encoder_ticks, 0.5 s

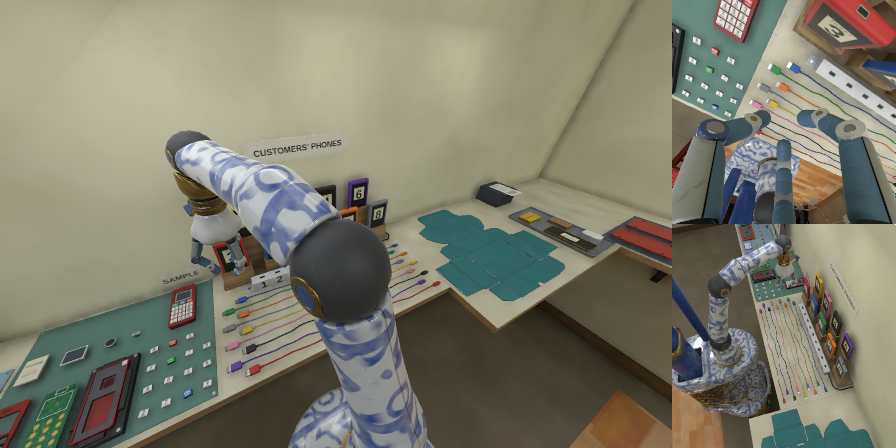R joints -24 12 -2 77 2 90 111, 455 170 185, 0 4 -100, 1 -100 -4, 34, tips 0 -25 147, 22 12 147, -22 13 147. Torso joints 331. Base. Head -26 35. Camera 19 112 553, 74 -36 -57, -44 -90 0
1780,2181,2028,2926,2074,3076,3314,34,0,-25,147,22,12,147,-22,13,147,331,0,0,2048,1751,2444

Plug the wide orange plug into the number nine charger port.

1781,2183,2030,2915,2074,3085,3315,34,0,-25,147,22,13,147,-22,13,147,278,0,0,2048,1751,2444
